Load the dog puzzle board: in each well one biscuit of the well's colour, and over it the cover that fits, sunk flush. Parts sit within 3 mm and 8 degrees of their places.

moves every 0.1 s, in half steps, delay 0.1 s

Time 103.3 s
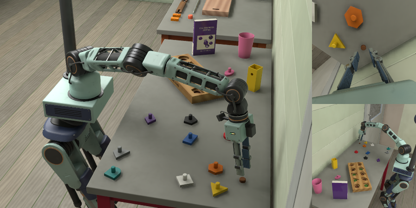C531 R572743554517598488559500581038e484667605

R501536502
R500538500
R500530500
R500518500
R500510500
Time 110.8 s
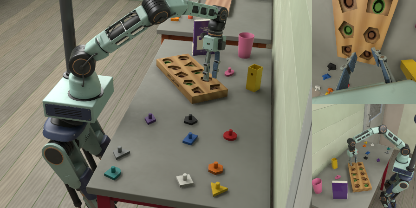C531 R562738710490598482568520571062e499648674

R504524476496504507500
R500516492
R501506498498500501500
hold
hold
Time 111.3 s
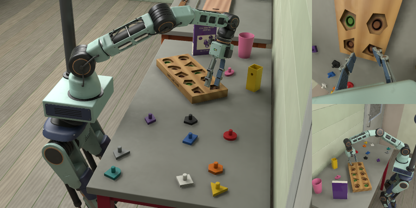C531 R563742703479596479568529567063e504656674

hold
R500504500
R498510501
R498512501500498500500
R500512500
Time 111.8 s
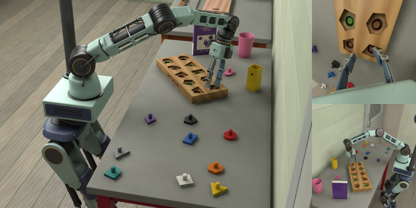C531 R563743703479596479568530567063e504656674

R499510498
R495506495
R494502493
R492500492
R492502492
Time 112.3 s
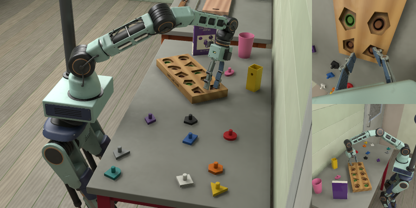C531 R562744702480596479567529568063e504655673

R492502492
R492502492
R489504491
R487506489
R492508492
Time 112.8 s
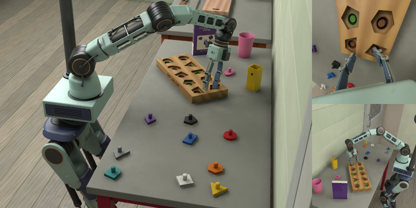C531 R561744700481596479568528568063e502652671

R495510495
R503506503
R506500507
R506494507
R505490505
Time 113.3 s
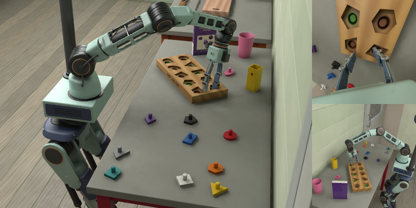C531 R560745700479596479567529568063e503653671

R503488503
R503490503
R503490503
hold
hold
